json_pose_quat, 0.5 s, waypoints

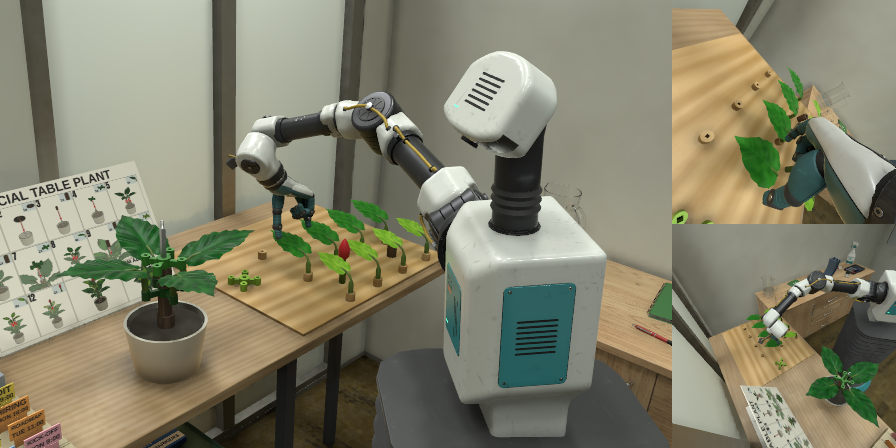R 297 -684 125, -13 14 -98, -72 -70 0, 56, tips 15 -1 124, 15 95 125, 6 43 74, -10 40 66, -22 39 59. Base. Camera 352 879 823, -9 -91 -40, -100 7 6
{"arm": {"position": [0.297, -0.684, 0.125], "rotation": [0.038, -0.917, 0.388, 0.085], "gripper": 0.056, "thumb": [0.015, -0.001, 0.124], "index": [0.015, 0.095, 0.125], "middle": [0.006, 0.043, 0.074], "ring": [-0.010, 0.040, 0.066], "little": [-0.022, 0.039, 0.059]}, "base": [0.000, 0.000, 0.000]}

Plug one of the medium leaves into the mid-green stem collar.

{"arm": {"position": [0.295, -0.685, 0.072], "rotation": [0.034, -0.920, 0.383, 0.079], "index": [0.015, 0.096, 0.125], "ring": [-0.010, 0.040, 0.065]}}
